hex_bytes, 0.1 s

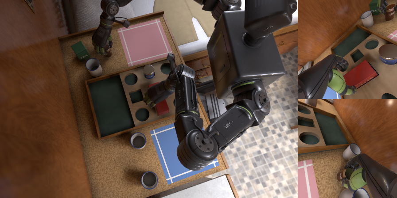R -212 913 575, 2 100 1, -57 2 -82, 32, tips 16 23 124, 22 68 125, 3 72 126, -13 63 122, -28 65 109. L 40 875 304, 8 100 1, 96 -8 27, 68, tips 15 -5 125, 21 -88 126, 4 -88 125, -12 -89 122, -27 -87 110. Base. Camera 969, 0 95 32, 100 0 0

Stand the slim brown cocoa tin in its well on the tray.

80B7FF7F5800800800D238008008008008008008008008008008008008008008007227517C581F80185149D800800800800800800800800800800800800800800800800800800
